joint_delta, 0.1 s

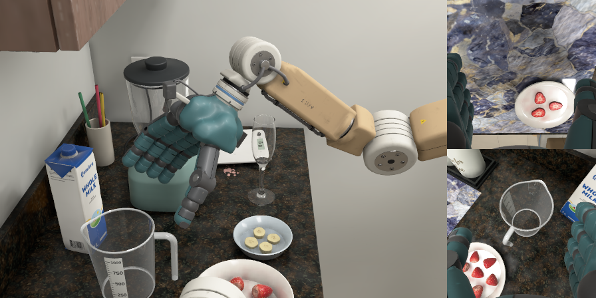R joints 56 18 77 -144 90 -101, 768 -137 214, 55 38 -75, 52 -85 -5, 148, tips 0 -89 180, 43 86 183, 14 86 183, -14 86 183, -43 86 183. L joints 54 16 65 18 -116 100, 654 242 60, 0 0 -100, 0 -100 0, 156, tips 0 97 180, 43 -93 183, 14 -93 183, -14 -93 183, -43 -93 183. Torso joints 553. Camera 610 556 723, 7 -85 -52, -100 -8 -1

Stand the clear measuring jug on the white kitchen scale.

R526463440439475478499t500501500i500500500m500500500r500500500l500500500 L500500501501499500500
